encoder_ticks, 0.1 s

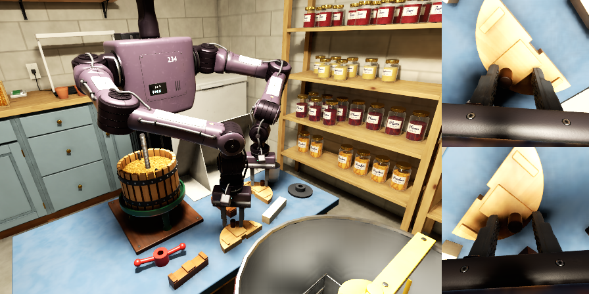R joints 78 7 -102 64 -73 -5 12, 520 -15 39, 0 0 -100, -70 -72 0, 40. L joints 72 50 -97 106 -73 -17 -82, 412 205 39, 0 0 -100, -72 -70 0, 40. Torso joints 673. Base. Camera 1020 -408 584, -74 53 -41, 60 80 -5
2938,2129,893,2777,1215,1990,2181,40,2869,2612,946,3250,1217,1854,1120,40,673,0,0,2048

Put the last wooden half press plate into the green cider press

2938,2128,893,2777,1214,1990,2181,40,2868,2612,946,3251,1218,1854,1120,40,673,0,0,2048
